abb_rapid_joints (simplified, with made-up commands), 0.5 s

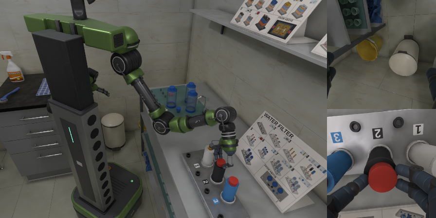R joints 92 34 93 -25 -97 -147, 14 -800 165, 2 4 -100, 70 71 4, 36, tips 0 -26 145, 12 28 147, -12 26 146. L joints 6 -32 144 -23 -109 -64, 300 255 37, 41 -17 -90, -51 78 -37, 126, tips 0 75 145, 12 -74 147, -12 -74 147. Torso joints 628. Base. Camera -690 -847 883, 74 38 -56, 48 -88 4
T_ROB_R: MoveAbsJ [92.2,33.5,93.0,-25.0,-96.7,-147.3], v10, fine, tool0;
T_ROB_R: g_MoveTo 35.7;
T_ROB_R: Set_thumb [0.0,-25.9,144.5];
T_ROB_R: Set_index [11.5,27.5,146.6];
T_ROB_R: Set_middle [-11.5,26.3,146.1];
T_ROB_L: MoveAbsJ [6.3,-31.9,143.7,-22.9,-108.7,-63.7], v10, fine, tool0;
T_ROB_L: g_MoveTo 126.1;
T_ROB_L: Set_thumb [0.0,75.2,145.4];
T_ROB_L: Set_index [11.5,-74.1,146.5];
T_ROB_L: Set_middle [-11.5,-74.1,146.5];
Set_torso [627.9];
Set_base [0.0,0.0,0.0];

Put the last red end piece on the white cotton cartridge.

T_ROB_R: MoveAbsJ [82.2,29.3,109.5,-24.8,-106.8,-154.1], v200, fine, tool0;
T_ROB_R: g_MoveTo 52.7;
T_ROB_R: Set_thumb [0.0,-35.9,145.5];
T_ROB_R: Set_index [11.5,34.4,146.6];
T_ROB_R: Set_middle [-11.5,34.3,146.1];
T_ROB_L: MoveAbsJ [6.3,-31.9,143.7,-22.9,-108.7,-63.8], v10, fine, tool0;
Set_base [-0.1,-0.1,0.0];
